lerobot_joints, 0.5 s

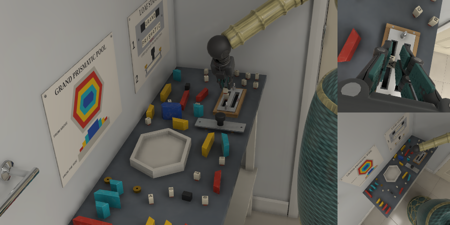R joints 128 39 46 117 -93 -84 -44, 695 -269 942, 20 -46 -86, -92 -39 0, 17. Torso joints 560. Base. Camera -259 1017 1791, 60 -60 -52, -73 -68 -5
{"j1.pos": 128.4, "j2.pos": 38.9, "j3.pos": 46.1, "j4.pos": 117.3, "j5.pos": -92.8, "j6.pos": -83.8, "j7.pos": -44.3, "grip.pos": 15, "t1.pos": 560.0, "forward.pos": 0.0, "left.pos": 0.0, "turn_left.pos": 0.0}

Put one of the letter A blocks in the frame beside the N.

{"j1.pos": 127.9, "j2.pos": 39.2, "j3.pos": 46.1, "j4.pos": 117.8, "j5.pos": -93.7, "j6.pos": -82.9, "j7.pos": -44.9, "grip.pos": 11, "t1.pos": 561.3, "forward.pos": -0.2, "left.pos": 0.0, "turn_left.pos": 0.0}
